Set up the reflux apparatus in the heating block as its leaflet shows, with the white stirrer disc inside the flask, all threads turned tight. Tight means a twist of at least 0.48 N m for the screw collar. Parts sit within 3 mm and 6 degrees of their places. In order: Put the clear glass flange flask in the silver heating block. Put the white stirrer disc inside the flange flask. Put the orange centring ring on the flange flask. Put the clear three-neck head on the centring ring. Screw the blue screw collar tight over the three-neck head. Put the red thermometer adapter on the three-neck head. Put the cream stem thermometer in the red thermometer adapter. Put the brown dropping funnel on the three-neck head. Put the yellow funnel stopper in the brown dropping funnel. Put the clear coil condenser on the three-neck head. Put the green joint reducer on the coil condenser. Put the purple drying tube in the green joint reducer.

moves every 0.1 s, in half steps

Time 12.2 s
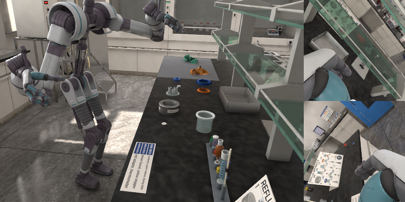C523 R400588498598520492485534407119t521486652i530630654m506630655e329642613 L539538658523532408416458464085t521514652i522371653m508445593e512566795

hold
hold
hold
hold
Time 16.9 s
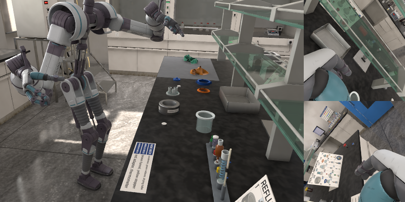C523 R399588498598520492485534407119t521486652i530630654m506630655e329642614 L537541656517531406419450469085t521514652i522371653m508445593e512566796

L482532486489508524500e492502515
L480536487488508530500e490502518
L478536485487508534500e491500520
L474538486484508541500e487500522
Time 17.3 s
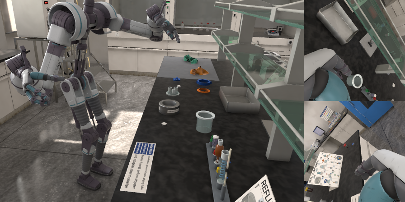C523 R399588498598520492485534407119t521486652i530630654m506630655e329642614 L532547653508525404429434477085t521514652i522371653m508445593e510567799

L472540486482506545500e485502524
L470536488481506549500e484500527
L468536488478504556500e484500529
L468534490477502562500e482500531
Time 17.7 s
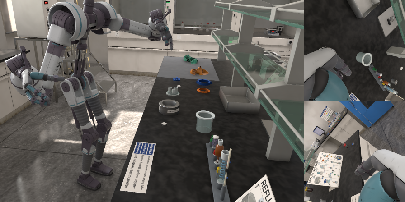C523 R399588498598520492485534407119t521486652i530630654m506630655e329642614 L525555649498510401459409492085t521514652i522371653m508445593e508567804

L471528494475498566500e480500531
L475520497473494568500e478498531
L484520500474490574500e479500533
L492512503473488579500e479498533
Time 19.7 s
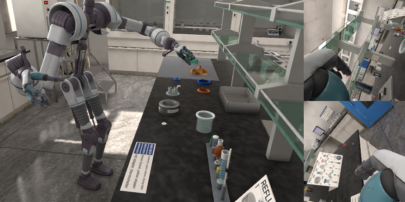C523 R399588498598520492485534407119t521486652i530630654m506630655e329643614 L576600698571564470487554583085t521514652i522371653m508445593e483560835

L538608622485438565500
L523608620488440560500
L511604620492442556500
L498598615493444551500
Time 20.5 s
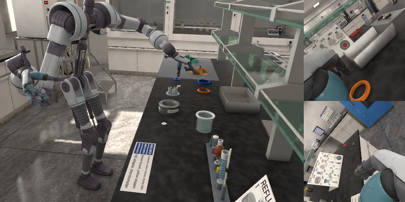C523 R399588498598520492485534407119t521486652i530630654m506630655e329642614 L574639744523597496409523533085t521514652i522371653m508445593e475555843

L471556577500462530500
L473546565502468526500
L474538556501472522500
L476530546501476518500
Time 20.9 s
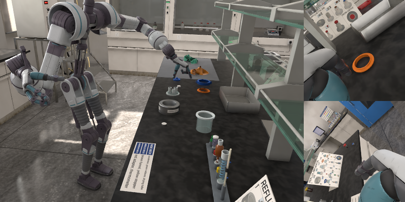C523 R399588498598520492485534407119t521486652i530630654m506630655e329643614 L568649757506600499401506512085t521514652i522371653m508445593e472553845

L481522535502482514500
L487516522501488510500
L492508511501494506500
L497504505
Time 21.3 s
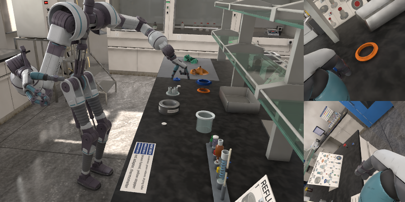C523 R399588498598520492485534407119t521486652i530630654m506630655e329643614 L565651761501600499400501505085t521514652i522371653m508445593e471552846

hold
L500500500
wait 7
R511502505 L500500500500498502500t500497501i500510502
R523506509500498502500 Lt500494501i500514502
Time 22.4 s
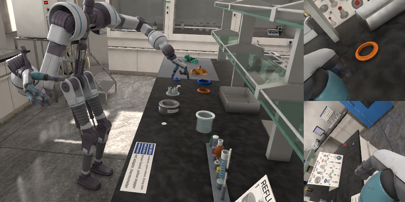C523 R400589498598520492485534407119t521486652i530630654m506630655e329643614 L565651761500600500400500504081t522512652i522377654m508445593e472552846

R545514518499496504500 Lt500491501i500515501
R564518525497494507500 L502500500502500500500t500490500i500512500
R588526534497492507500 Lt500490500i500510500
R603530540497488508500 Lt500490500i500510496
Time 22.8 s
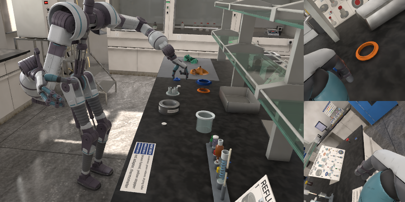C523 R414593504597524496488532406119t521486652i530630654m506630655e333644615 L565651761500600501400500504060t522499653i522393654m508445593e472553845

R613534544495486511500 L500500500t500489500i501510490
R615532544496486513500 Lt500490499i502510485
R615532544494486513500 Lt500490494i502509485
R615532544494484513500 Lt501489487i501504492
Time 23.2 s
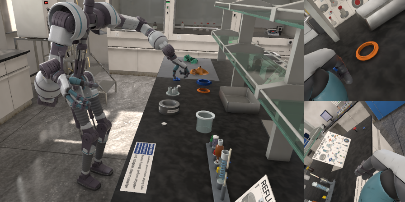C523 R435599512595532503494528404119t521486652i530630654m506630655e339646615 L565651761500600501400500504041t522487652i524406639m508445593e472553845

R615532544494484513500 Lt502489482i501503497
R615532544494482513500 Lt501495489i500502499
R615532544492482513500 Lt501496493
R615532544492482513500 Lt500499499i500501499
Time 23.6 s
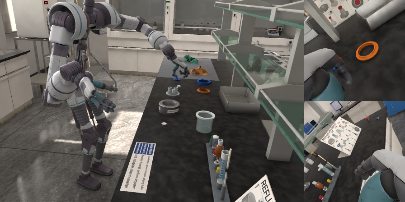C523 R458606521590541513503523403119t521486652i530630654m506630655e347646611 L565651761500600501400500504029t524477635i525410635m508445593e472553845

R617530544492482513500 Lt500495499i500504499m500500497
R617532544490482514500 Lt500499499i500499500m500501500
R617532544490482514500 Lt500499500i500501500
R615534544490482514500 Lt501500499i500498501m500500502
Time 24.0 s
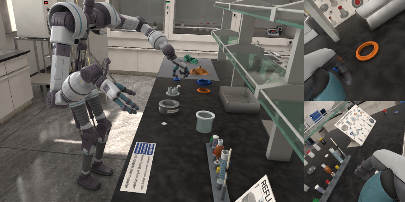C523 R485613532583551522515517403119t521486652i530630654m506630655e358646606 L565651761500600501400500504025t524474634i525411635m508446593e472553845

R615532544490482514500 Lt500500499i500499500
R615532544490482514500 Lt500500499
R617532544490482512500
R618532546488482512500
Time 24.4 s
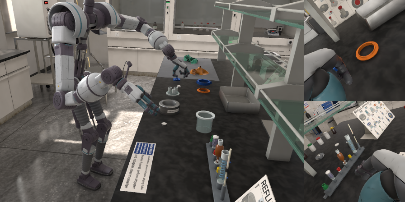C523 R508620541575560528527512404119t521486652i530630654m506630655e372644601 L565651761500600501400500504026t524474633i525410635m508446593e472553845

R618532546488482512500
R617530544487484510500
R617532544489484510500
R618534546489484510500
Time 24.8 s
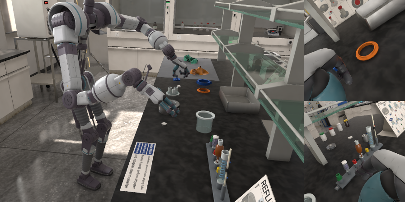C523 R532627550566568531537507407119t521486652i530630654m506630655e388641598 L565651761500600501400500504026t524474633i525410635m508446593e472553845

R618532546489486508500
R618534546491486505500
R615532544491488505500
R613532542491488505500
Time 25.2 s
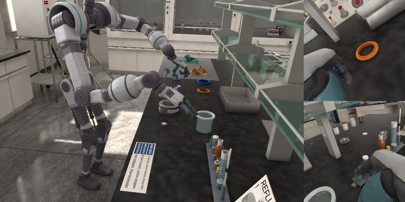C523 R555634560559574533546502411119t521486652i530630654m506630655e405637599 L565651761500600501400500504026t524474633i525410635m508446593e472553845

R600528538493490505500
R581524533494494503500
R556514522496496501500e538480501
R534510513498498500500e519484489
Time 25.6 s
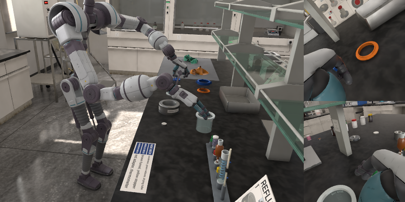C523 R570638566555577533551500414119t521486652i530630654m506630655e419631601 L565651761500600501400500504026t524474633i525410635m508446593e472553845

R514504502e506490487
hold
R500500500
hold
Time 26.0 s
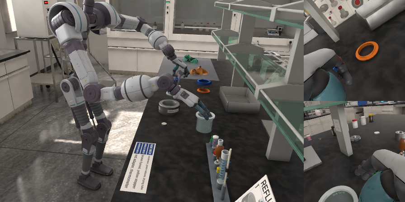C523 R571638566555576533551500414119t521486652i530630654m506630655e419630599 L565651761500600501400500504026t524474633i525410635m508446593e472553845

hold
R507508503
R513518508
R527536516e507490491
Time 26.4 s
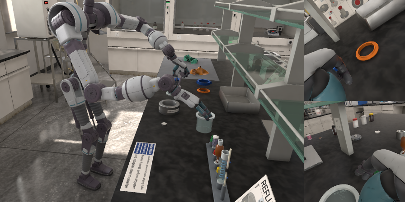C523 R573641567555576533551500414119t521486652i530630654m506630655e420630600 L565651761500600501400500504026t524474633i525410635m508446593e472553845

R535548519498500500500e510486486
R537554519e518490499
R533554521e519492505
R527540518e514490496
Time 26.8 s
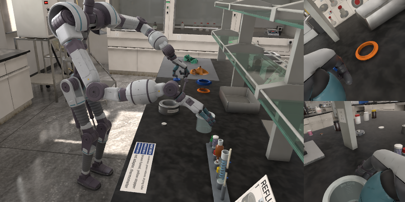C523 R580652572555577533551500414119t521486652i530630654m506630655e423628599 L565651761500600501400500504026t524474633i525410635m508446593e472553845

R520524511e508488489
R509514505e503494493
R502508502e502498498
hold
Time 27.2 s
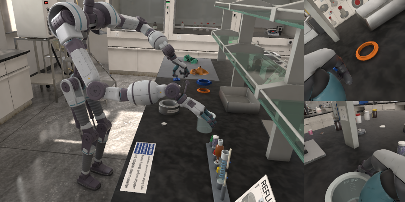C523 R582654573555577532551500414119t521485652i530630653m506630655e425626597 L565651761500600501400500504026t524474633i525410635m508446593e472553845

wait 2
Rm500497500
Rm500495500
Rm500495500
Rm500495500
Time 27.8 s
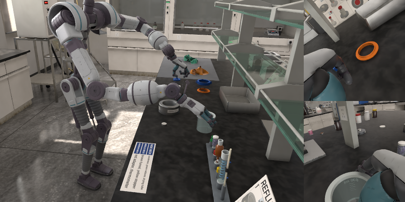C523 R582654573555577532551500414119t521486652i530630653m506626654e425626597 L565651761500600501400500504026t524474633i525410635m508446593e472553845

Rm500495500
Rm500495500
Rm500495500
Rm500495500
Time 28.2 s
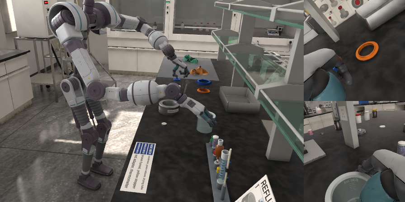C523 R582654573555577532551500414119t522485652i530630653m506620654e425626597 L565651761500600501400500504026t524474633i525410635m508446593e472553845

Rm500495500
Rm500495500
Rm500495500
Rm500495500
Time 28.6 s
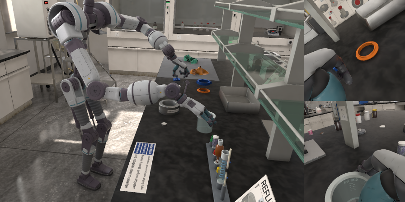C523 R582654573555577532551500414116t522486652i530630653m506613654e425626597 L565651761500600501400500504026t524474633i525410635m508446593e472553845

Rm500495500
Rm500495500
Rm500495500
Rt500505502i500497501m500499500
Rt500514504i500491503m500497500
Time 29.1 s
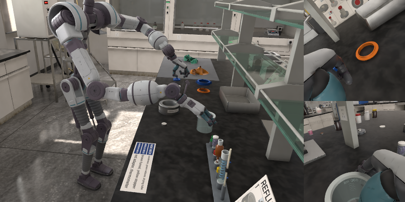C523 R582654573555577532551500414112t522487652i530629654m506609655e425626597 L565651761500600501400500504026t524474633i525410635m508446593e472553845

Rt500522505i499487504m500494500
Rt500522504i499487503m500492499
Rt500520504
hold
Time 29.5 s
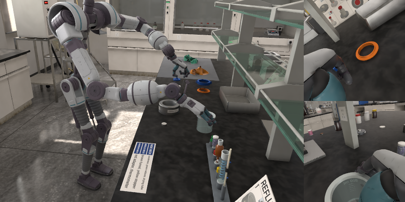C523 R582653572555577532551499414107t521490653i530627654m506607654e424626597 L565651761500600501400500504026t524474633i525410635m508446593e472553845

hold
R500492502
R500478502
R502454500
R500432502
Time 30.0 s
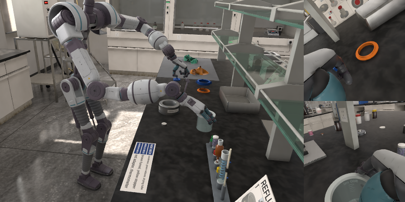C523 R582650573555577532551500414107t520489653i530626655m506607654e425626597 L565651761500600501400500504026t524474633i525410635m508446593e472553845

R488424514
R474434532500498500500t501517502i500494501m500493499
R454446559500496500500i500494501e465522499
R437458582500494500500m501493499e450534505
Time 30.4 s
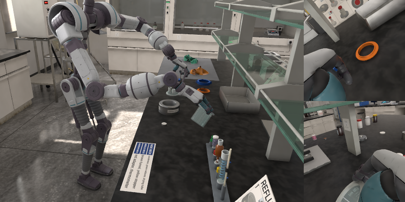C523 R578636578555577533551499414084t521503656i530610658m505606654e422627596 L565651761500600501400500504026t524474633i525410635m508446593e472553845

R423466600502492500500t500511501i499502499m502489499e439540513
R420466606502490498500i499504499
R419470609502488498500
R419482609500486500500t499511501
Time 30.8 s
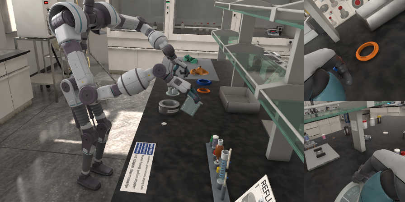C523 R562630599555576536556498417082t522503656i530608659m505605655e410635600 L565651761500600501400500504026t524474633i525410635m508446593e472552845

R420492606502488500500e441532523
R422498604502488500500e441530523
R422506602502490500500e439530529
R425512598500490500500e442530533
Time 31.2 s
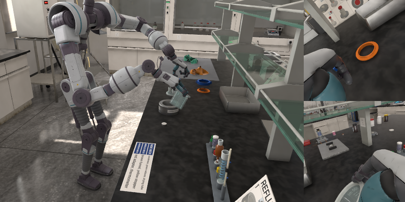C523 R548628617553575539561498421083t521503656i530608659m505605655e398642606 L565651761500600501400500504026t524474633i525410635m508446593e472553845

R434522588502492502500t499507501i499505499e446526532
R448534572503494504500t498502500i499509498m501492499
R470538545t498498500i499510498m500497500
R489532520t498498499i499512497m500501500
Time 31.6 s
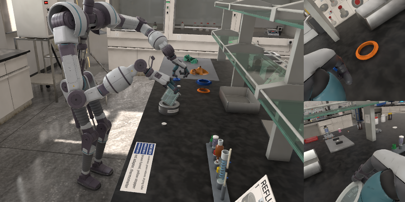C523 R535632634552575541564498423086t522500655i531610658m506602654e389646612 L565651761500600501400500504026t524474633i525410635m508446593e472553845

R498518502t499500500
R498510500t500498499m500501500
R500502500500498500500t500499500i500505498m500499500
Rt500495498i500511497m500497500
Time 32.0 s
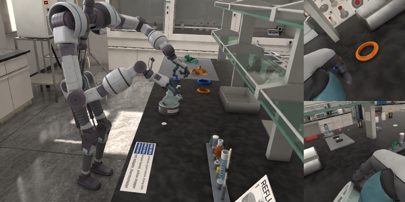C523 R535634634551575542565498424089t522499655i530614658m506603654e387647612 L565651761500600501400500504026t524474633i525410635m508446593e472553845

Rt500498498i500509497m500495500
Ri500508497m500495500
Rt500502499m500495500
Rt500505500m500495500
